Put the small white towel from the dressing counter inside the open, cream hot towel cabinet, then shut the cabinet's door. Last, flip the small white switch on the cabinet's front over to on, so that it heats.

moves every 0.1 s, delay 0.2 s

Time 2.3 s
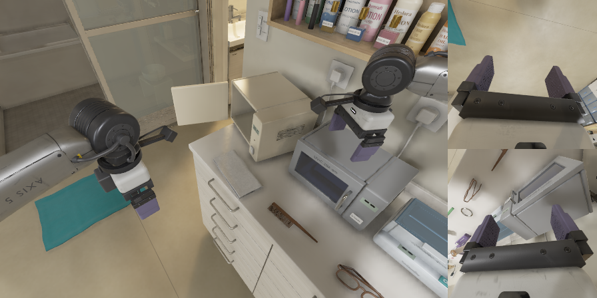C545 R574592344500600500486500599094e638543293 L457600313500600500561500421094e414555243 E464546

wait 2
L500502500500500499500
L501504499501500498500
L502507498501500497500e495512499
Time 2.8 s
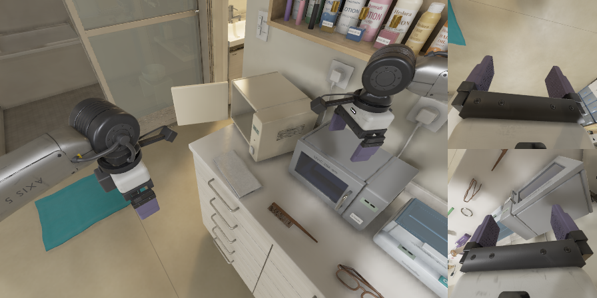C545 R574592344500600500486500599094e638543293 L457600313500600500561500421094e414555243 E464546

L502509498502499495500e492517497
L502512498502499494500e490521495
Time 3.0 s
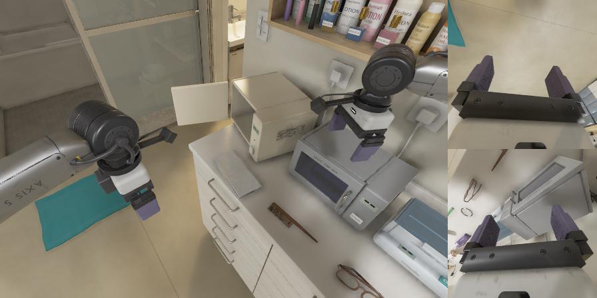C545 R574592344500600500486500599094e638543293 L457601313502600501561499421094e414556243 E464546

L502513497503498493500e488524493
L503516497504497491500e488528493
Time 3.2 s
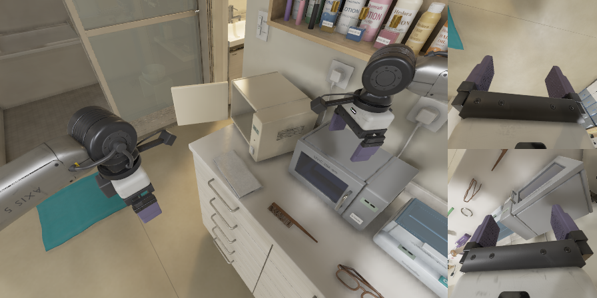C545 R574592344500600500486500599094e638543292 L458603312506600502561498421094e412559242 E464546

L502517496504497490500e486533490
L500517495505496490500e486538487
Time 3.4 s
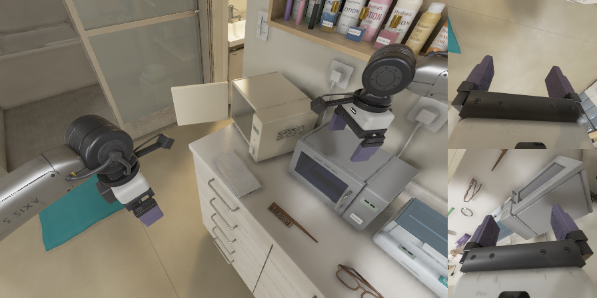C545 R574592344500600500486500599094e638543292 L458606312511599505562497422094e410565241 E464546

L499517494505495489500e486540484
L497518493506494488500e487542482
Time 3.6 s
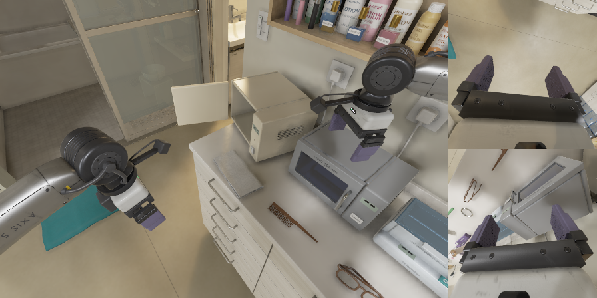C545 R574592344499600500486500599094e638544293 L459609311519598508564494423094e407571239 E464546

L494517492507492488500e487542478
L491518490507491488500e488546473
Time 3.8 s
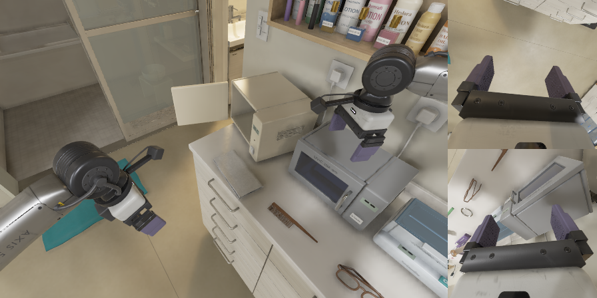C545 R574592344499600500486500599094e638543293 L458613309526596513566492426094e404580236 E464546

L489518489507490488500e490548469
L485518488508488488500e491547465
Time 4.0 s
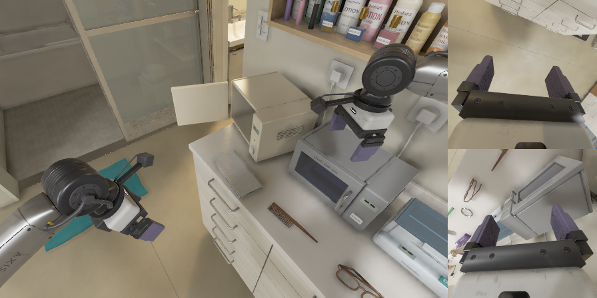C545 R574592344499600500486500599094e638543292 L457617308533592520570490429094e401589231 E464546

L481517486508486489500e493545461
L477516483507485490500e495543458
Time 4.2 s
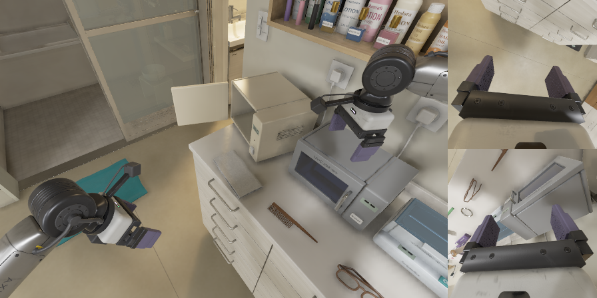C545 R574592344499600500486500599094e638543292 L454620305539588528574487434094e399599225 E464546

L475516481507485491500e497540455
L472516479508484492500e499538452
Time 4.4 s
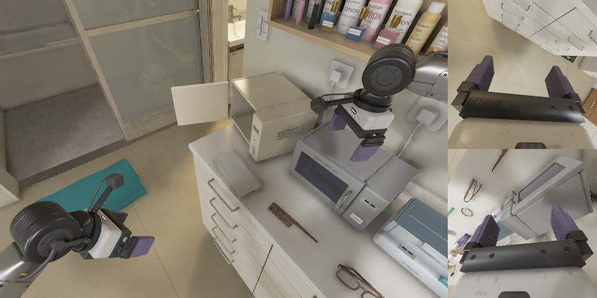C545 R574592344499600500486500599094e638543293 L450624302543583537580485442094e398608217 E464546

L470515476508483494500e501533450
L468514473507483496500e503529449
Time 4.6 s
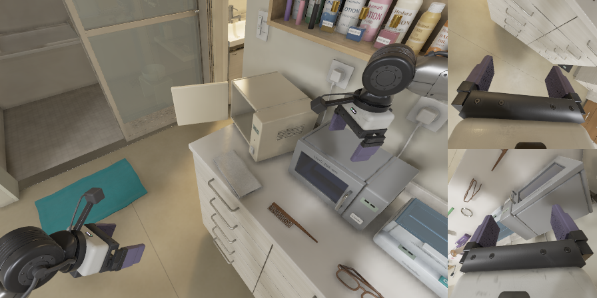C545 R574592344499600500486500599094e638543292 L444627298543578546585483450094e397617207 E464546

L467513471506483497500e505524448
L468511469506483498500e506520448
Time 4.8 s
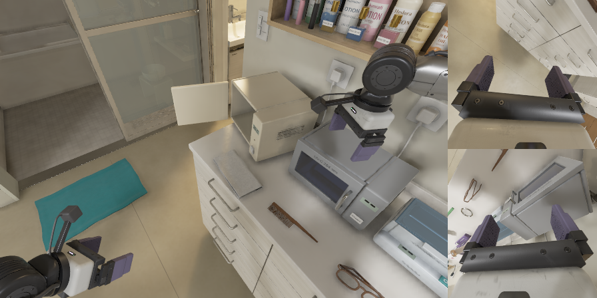C545 R574592344499600500486500599094e638543292 L438630292539573556590482460094e397624197 E464546

L469509468506484500500e506515449
L471507467505485501500e506511451
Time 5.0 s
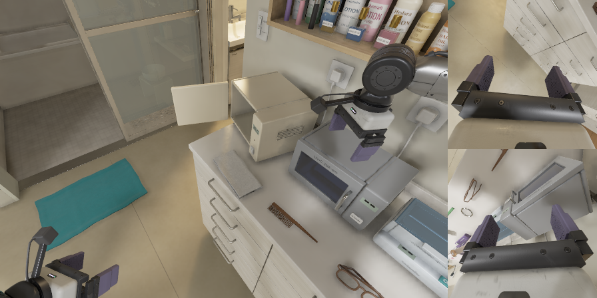C545 R574592344499600500486500599094e638544292 L431633286533570564594481471094e398630185 E464546

L473505467505487502500e507506453
L475503467505488503500e507503455
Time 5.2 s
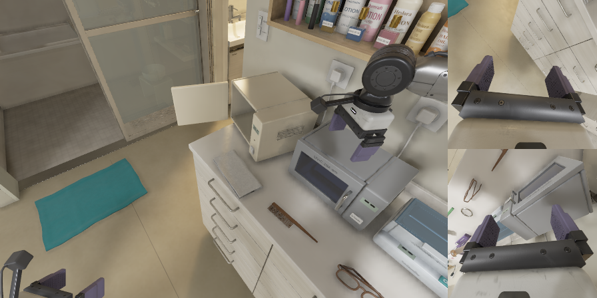C545 R574592344499600500486500599094e638543293 L424634279525567570597482481094e399633174 E464546

L478500468504489504500e506499458
L481498470503490505500e506497462
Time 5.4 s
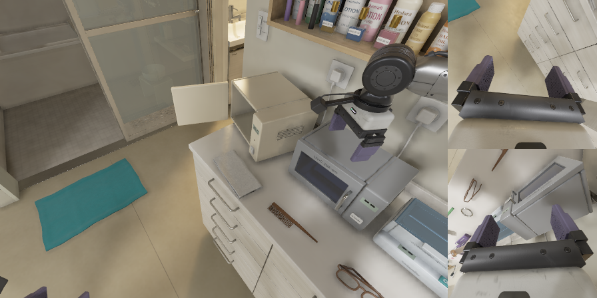C545 R574592344499600500486500599094e638543292 L419635272518564574598485490094e401634164 E464546

L484497473503491505500e506495466
L487496476503493505500e505494470
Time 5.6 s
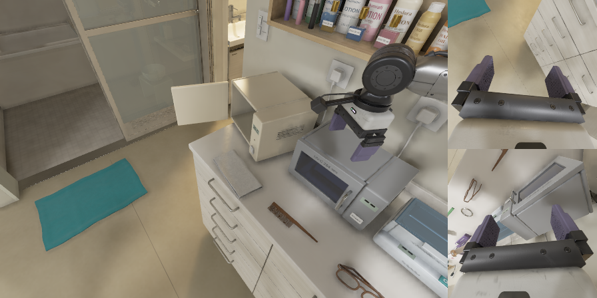C545 R574592344499600500486500599094e638543293 L414635265510563577599488498094e402634155 E464546

L490495478503494505500
L492495481502495504500
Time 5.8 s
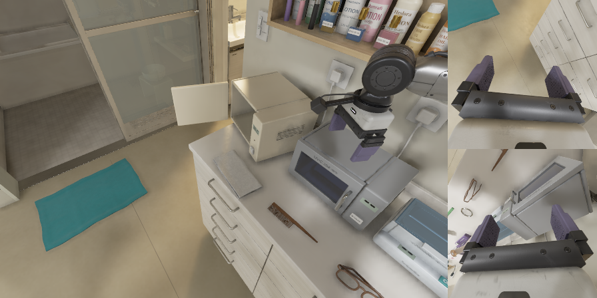C545 R574592344499600500486500599094e638543292 L411634259502561579600491504094e403633148 E464546

L494496484502496504500
L495495488502497504500
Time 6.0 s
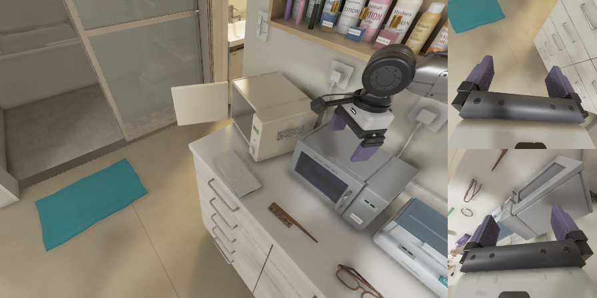C545 R574592344499600500486500599094e638543293 L409633255497559580600495507094e404632142 E464546

L497496491501498503500
L498497493
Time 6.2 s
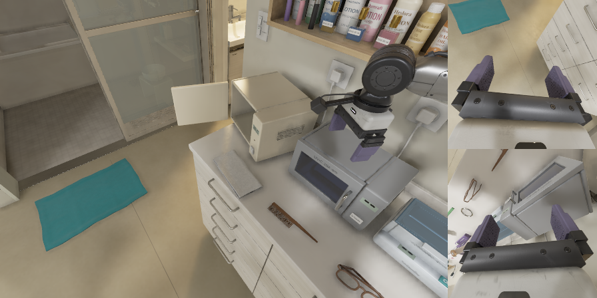C545 R574592344499600500486500599094e638543293 L408632252493558581599498510094e405630137 E464546

L498498496500499501500
hold
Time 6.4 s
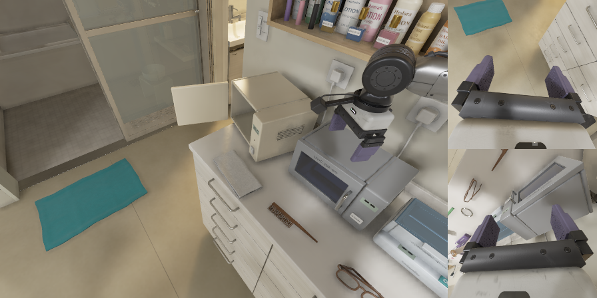C545 R574592344499600500486500599094e638543293 L407631250491558581599500511094e405629135 E464546

hold
hold
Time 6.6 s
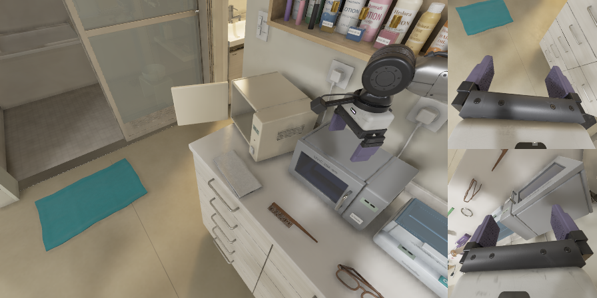C545 R574592344499600500486500599094e638543293 L407631249490558581599500512094e405628134 E464546

B501500497
B503500491
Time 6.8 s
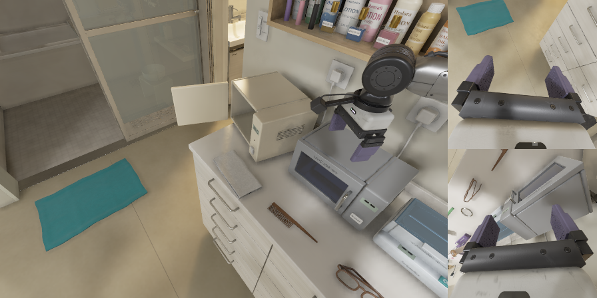C545 R574592344500600500486500599094e638543293 L407631249490558581599500512094e405629134 E464546

B505500482
B507500474
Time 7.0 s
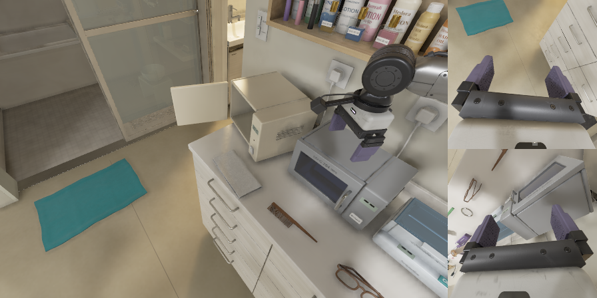C545 R574592344500600500486500599094e638543293 L407631249490558581599500512094e406628134 E464546

B509500467
B512501459
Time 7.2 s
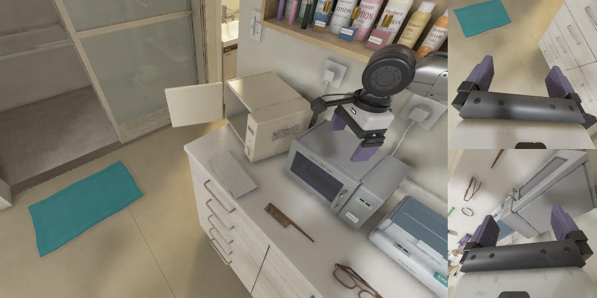C545 R574592344500600500486500599094e637543293 L407631249490558581599500512094e406629133 E464546

B515502452
B517502445
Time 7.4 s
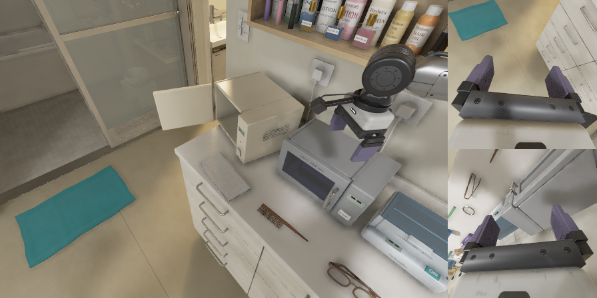C545 R574592344499600500486500599094e637543294 L407631249490558581599500512094e407628132 E464546

B519502440
B521504434
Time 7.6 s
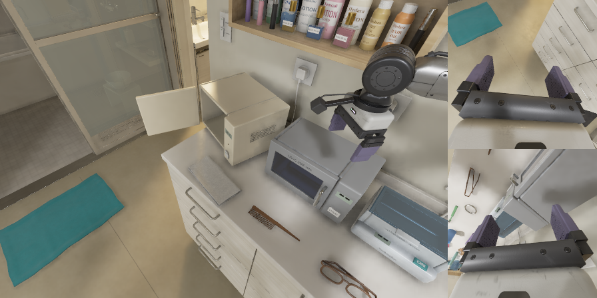C545 R574592344499600500486500599094e637543294 L407631249490558581599500512094e407629131 E464546

L500500500 B522506429
B524507424
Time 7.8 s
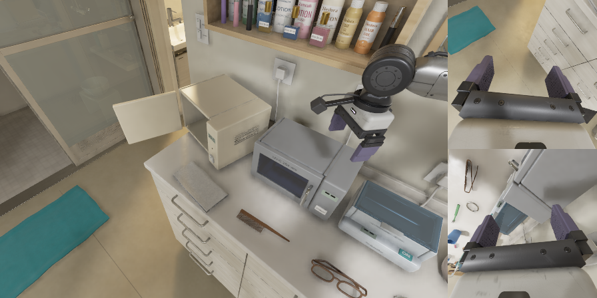C545 R574592344499600500486500599094e637543294 L407631249490558581599500512094e408629131 E464546

B525509421
B526511419
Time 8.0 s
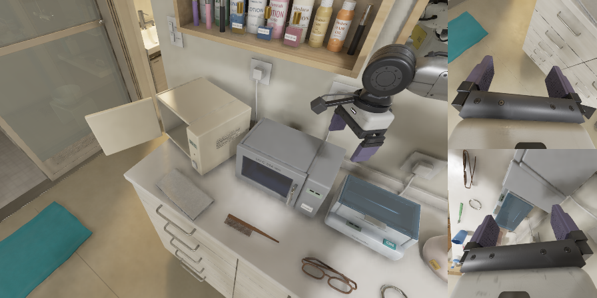C545 R574592344499600500486500599094e637543295 L407631249490558581599500512094e408629130 E464546

B527513416
B526515415
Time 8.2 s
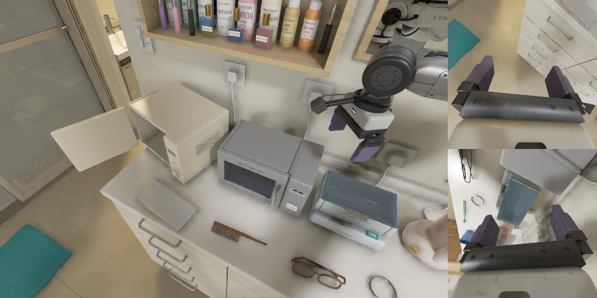C545 R574592344499600500486500599094e637544295 L407631249490558581599500512094e409629130 E464546

B525516415
B524518414
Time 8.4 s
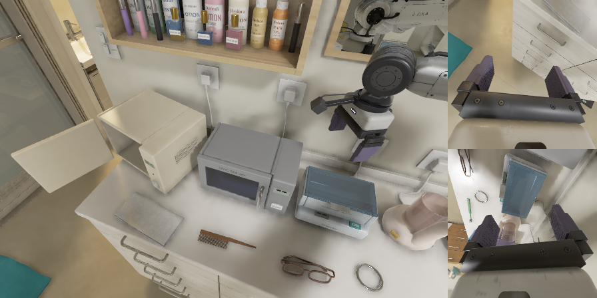C545 R574592344499600500486500599094e637544295 L407631249490558581599500512094e409629130 E464546

B522519415
B521520417
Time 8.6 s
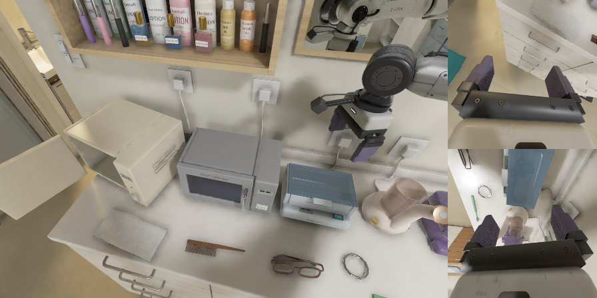C545 R574592344499600500486500599094e637544296 L407631249490558581599500512094e409629130 E464546

B519520420
B516520424
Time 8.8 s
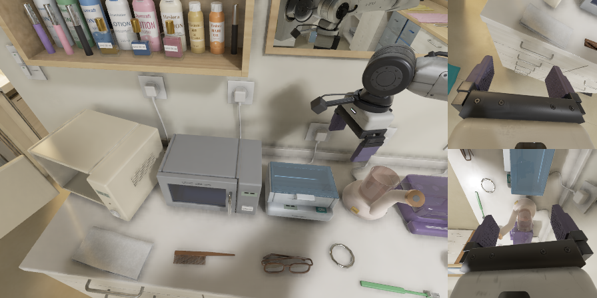C545 R574592344499600500486500599094e637543296 L407631249490558581599500512094e409629130 E464546

B513520428
B512519433
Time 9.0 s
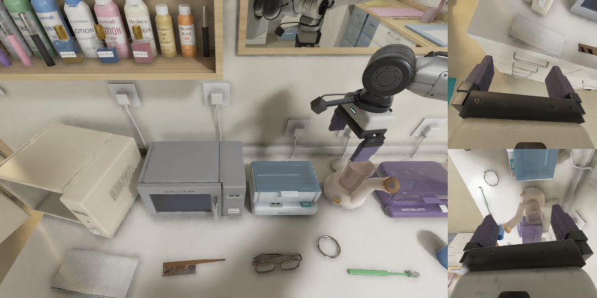C545 R574592344499600500486500599094e637544296 L407631249490558581599500512094e409629131 E464546

B510517438
B508515444
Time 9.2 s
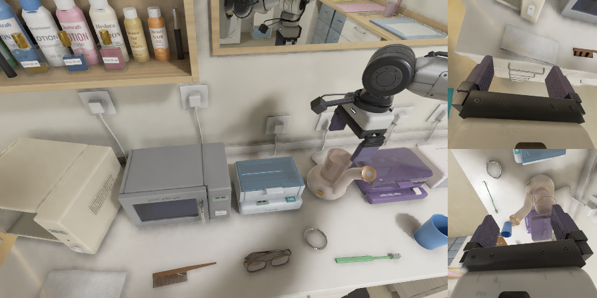C545 R574592344499600500486500599094e637543295 L407631249490558581599500512094e408629131 E464546

B506513450
B504512457
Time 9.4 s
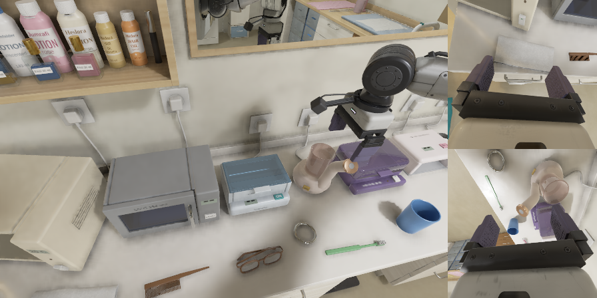C545 R574592344499600500486499599094e637544295 L407631250490557581599500512094e408629132 E464546

B503510464
B503508472
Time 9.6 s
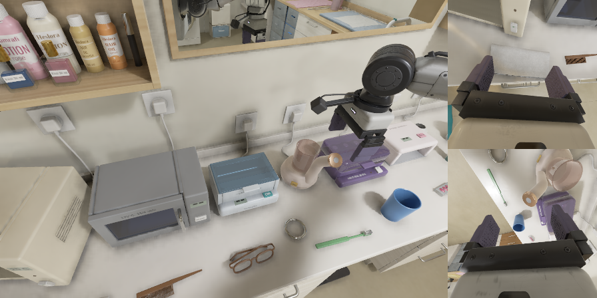C545 R574592344499600500486500599094e637544295 L407631249490558581599500512094e407629132 E464546

B502506480
B501503488
